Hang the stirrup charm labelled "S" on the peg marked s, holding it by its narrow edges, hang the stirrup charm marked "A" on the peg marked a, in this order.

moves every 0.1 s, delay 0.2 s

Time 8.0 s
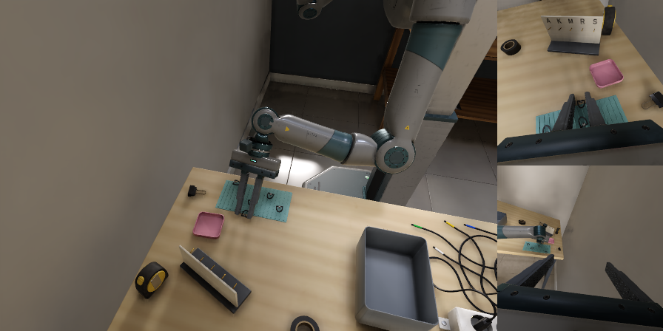C545 R510572512440543432420469551128e566615600 L496678377478581445407500538025e594639400

hold
L501500500
hold
hold
L501499500
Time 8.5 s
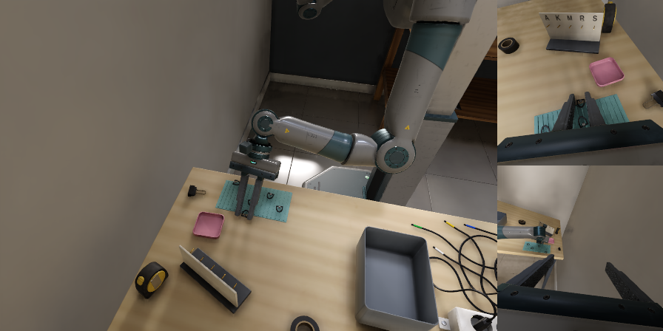C545 R510572512440543432420469551128e566615600 L496680377478581446407500538025e594639400

L501498500500500500497
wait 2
L501498501500500500497
L501498501
L501498501500500500497
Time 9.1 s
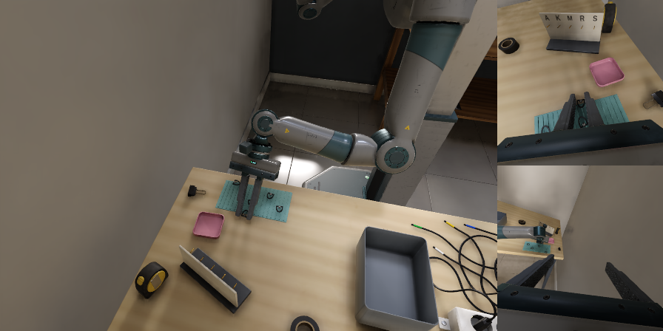C545 R510572512440543432420470551128e566615600 L496680377478581446407500538022e594639400

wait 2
L501496501500500501508
L501493502
L502487503
L503484504
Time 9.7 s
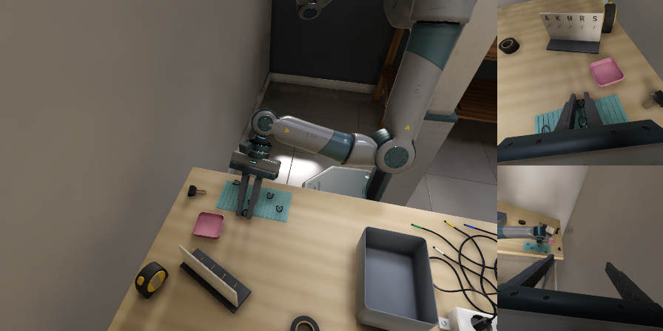C545 R510572512440543432420469551128e566615600 L496679377478581446407500538020e594639400

L502484504
L502487503
hold
hold
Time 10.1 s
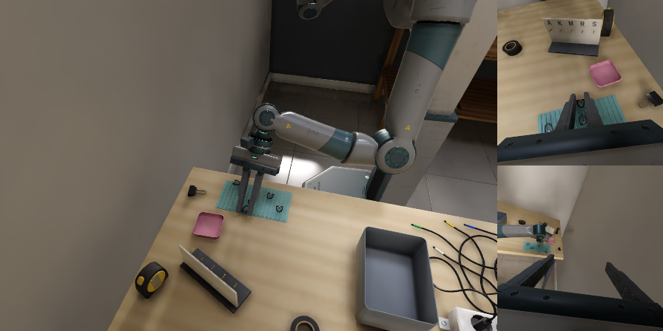C545 R510572512440543432420469551128e566615600 L497675378477581446408499538020e594638399

hold
hold
L501497500500498501500
L500496498501495504500
L499493496503490508500
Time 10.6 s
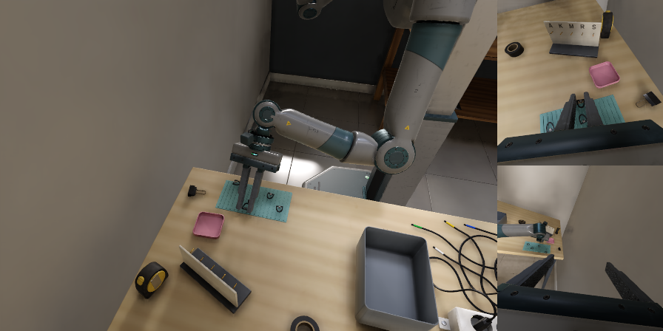C545 R510572512440543432420469551128e566615600 L497673378477581446407499538020e594638399

L497491494504486512500
L496490491506481516500e497508521
L495490489507477519500
L494490489509474521500
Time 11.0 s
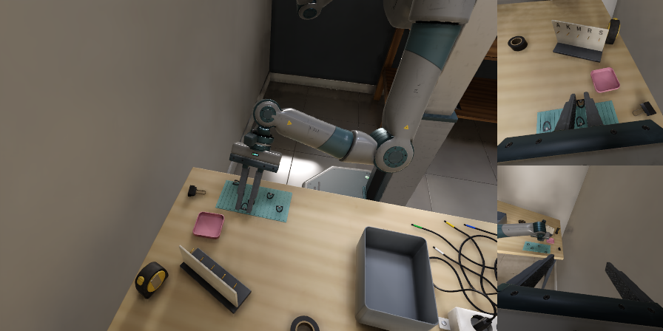C545 R510572512440543432420469551128e566615600 L496672377476581446404490527020e594639401

L494491488509472522500
L493492488509472523500
L494494488509472522500
L493494488510473522500
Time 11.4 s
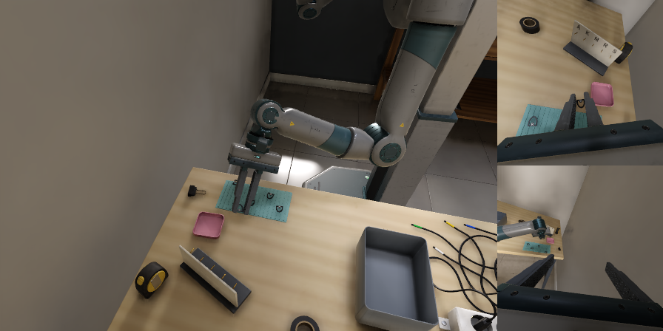C545 R510572512440543432420469551128e566615600 L494669373473581447406466496020e593642409

L493494489511473522500
L493495489511473522500
L493496489511473522500
L491497489511473522500
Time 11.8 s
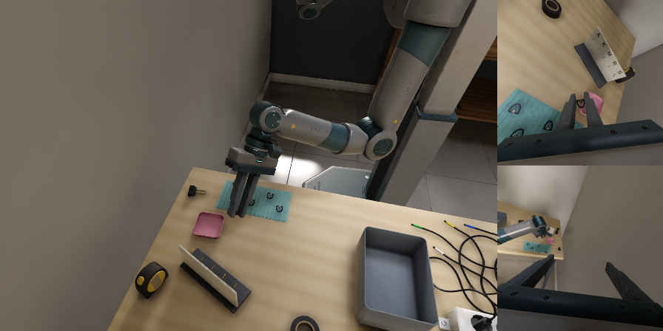C545 R510572512440543432420469551128e566615600 L491667369469580448424447463020e590644418

L491497489512473522500e480499530
L490498489513473521500e477498530
L491498489513473521500
L490498489513473521500
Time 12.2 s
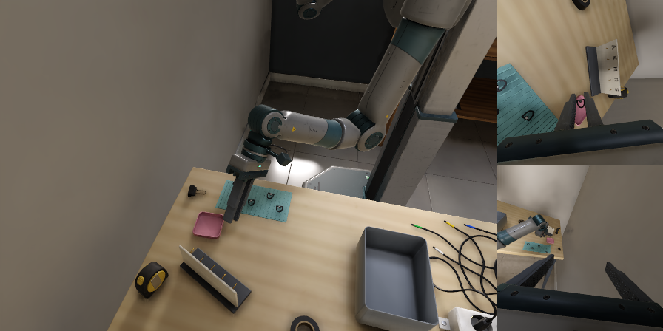C545 R510572512440543432420469551128e566615600 L488667365465579449455439435020e585645428

L489498489513473521500
L489499488514474521500
L488499488514474521500
L487500488515474520500
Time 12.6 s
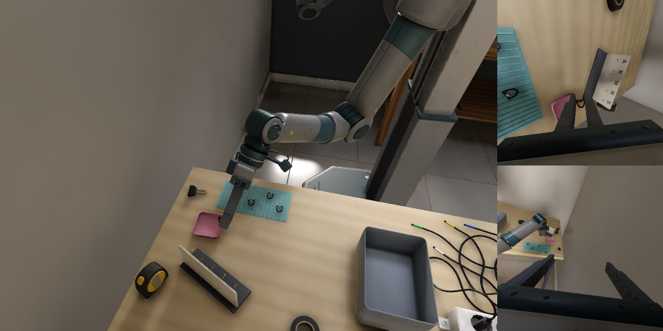C545 R510572512440543432420469551128e566615600 L484666361462578450492444417020e578643437

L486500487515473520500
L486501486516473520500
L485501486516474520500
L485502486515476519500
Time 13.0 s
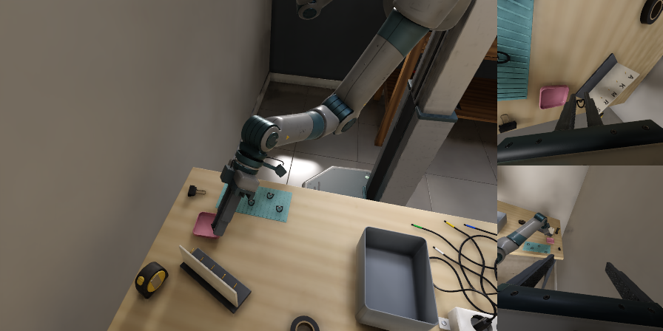C545 R510572512440543432420469551128e566615600 L479667357459578452530462412020e569640442

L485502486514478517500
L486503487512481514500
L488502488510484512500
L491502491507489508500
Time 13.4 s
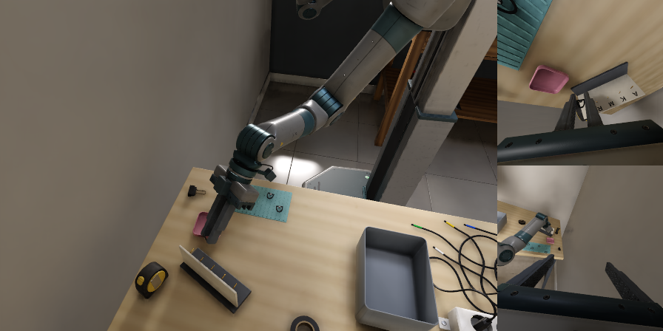C545 R510572512440543432420469551128e566615600 L474668352455577454559486420020e560636445

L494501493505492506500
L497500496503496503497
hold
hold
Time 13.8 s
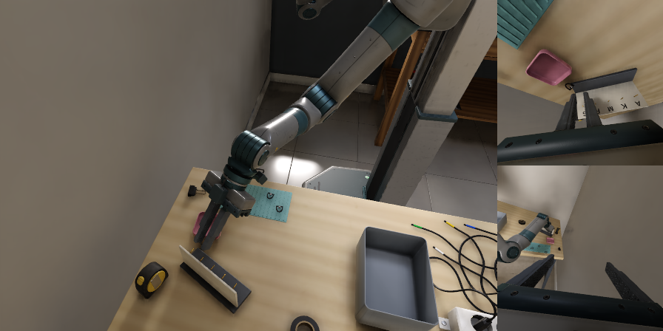C545 R510572512440543432420470551128e566615600 L470669349454576455569499428018e554632445

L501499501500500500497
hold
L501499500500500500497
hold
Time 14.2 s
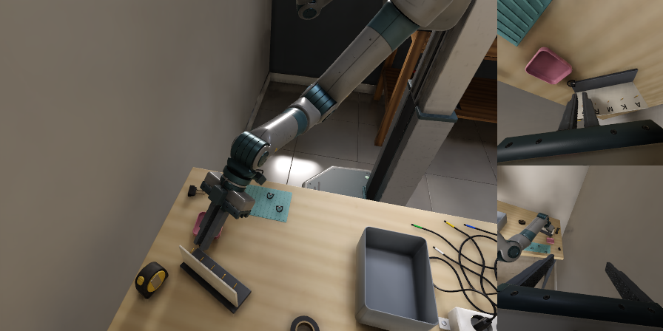C545 R510572512440543432420469551128e566615600 L470669348454577455570500429012e553632445

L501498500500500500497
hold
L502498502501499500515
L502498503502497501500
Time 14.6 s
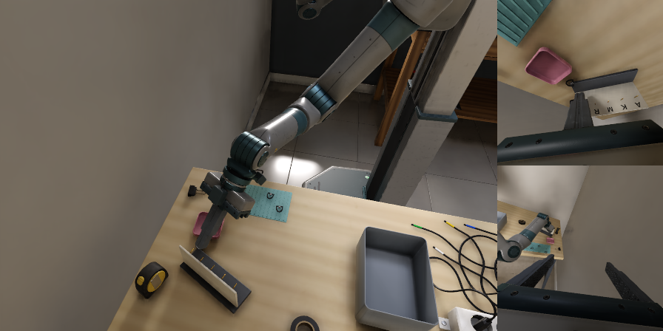C545 R510572512440543432420469551128e566615600 L470669348454577455570500429000e553632444

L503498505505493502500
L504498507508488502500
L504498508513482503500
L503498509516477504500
